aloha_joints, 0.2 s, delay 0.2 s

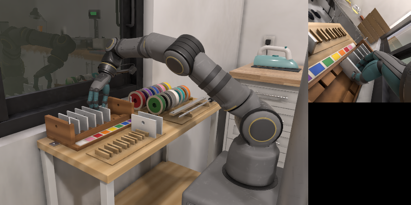R joints -28 46 -49 64 69 96 -110, 537 117 49, 0 3 -100, -8 100 3, 17, tips 13 24 104, 17 54 106, 4 53 105. Torso joints 425. Base. Camera -76 667 322, 55 -78 -30, -81 -58 2
[-0.481, 0.801, -0.848, 1.119, 1.207, 1.682, -1.927, 0.21, 0.013, 0.024, 0.104, 0.017, 0.054, 0.106, 0.004, 0.053, 0.105, 0.425, 0.000, 0.000, 0.000]

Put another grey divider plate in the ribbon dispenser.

[-0.618, 0.578, -0.914, 1.349, 1.095, 1.659, -1.926, 0.23, 0.013, 0.024, 0.104, 0.017, 0.054, 0.106, 0.004, 0.056, 0.106, 0.425, 0.000, 0.000, 0.000]
